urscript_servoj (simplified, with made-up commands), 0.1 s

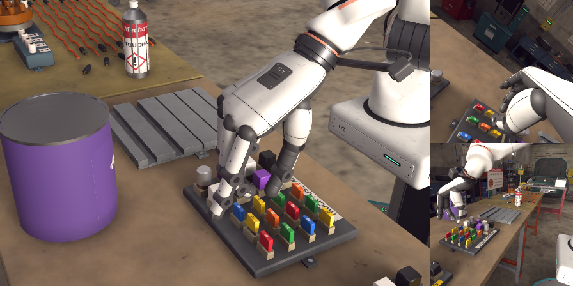R joints -28 10 106 -45 38 43, 638 244 89, 6 -1 -100, 100 -1 6, 44, tips 21 43 177, 33 142 179, 9 73 178, -14 57 94, -31 55 85. Torso joints 372. Base. Camera 1001 733 532, -43 -74 -52, -87 50 2
servoj([-0.4849, 0.1677, 1.8463, -0.7863, 0.6696, 0.7451])
rq_move(173)
set_thumb([0.021, 0.043, 0.177])
set_index([0.033, 0.142, 0.179])
set_middle([0.009, 0.073, 0.178])
set_ring([-0.014, 0.057, 0.094])
set_little([-0.031, 0.055, 0.085])
set_torso([0.372])
set_base([0.000, 0.000, 0.0000])

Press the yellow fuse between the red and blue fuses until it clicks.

servoj([-0.4850, 0.1691, 1.8500, -0.7898, 0.6644, 0.7523])
rq_move(176)
set_thumb([0.021, 0.045, 0.177])
set_index([0.034, 0.146, 0.178])
set_middle([0.009, 0.074, 0.178])
set_little([-0.030, 0.056, 0.085])
